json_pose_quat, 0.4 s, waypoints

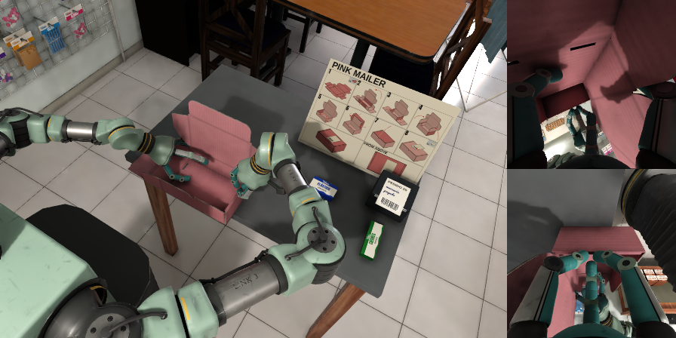R 548 -136 889, -1 34 -94, -88 44 17, 7, tips 0 -13 148, 10 6 147, -9 5 147. L 569 44 854, 46 -69 -56, 82 57 -2, 104, tips 0 63 147, 48 -28 146, -54 -31 147. Base. Camera 30 -412 1753, 55 26 -80, 51 -86 7
{"right": {"position": [0.548, -0.136, 0.889], "rotation": [0.085, -0.506, 0.845, 0.152], "gripper": 0.007, "thumb": [0.000, -0.013, 0.148], "index": [0.010, 0.006, 0.147], "middle": [-0.009, 0.005, 0.147]}, "left": {"position": [0.569, 0.044, 0.854], "rotation": [0.411, 0.407, 0.784, -0.224], "gripper": 0.104, "thumb": [0.000, 0.063, 0.147], "index": [0.048, -0.028, 0.146], "middle": [-0.054, -0.031, 0.147]}, "base": [0.000, 0.000, 0.000]}

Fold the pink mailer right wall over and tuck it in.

{"right": {"position": [0.549, -0.136, 0.885], "rotation": [0.084, -0.505, 0.845, 0.152], "gripper": 0.006, "thumb": [0.000, -0.011, 0.147], "index": [0.009, 0.006, 0.147]}, "left": {"position": [0.567, 0.049, 0.831], "rotation": [0.411, 0.411, 0.785, -0.214], "gripper": 0.133, "thumb": [0.000, 0.062, 0.146], "index": [0.099, -0.036, 0.129], "middle": [-0.053, -0.030, 0.146]}}
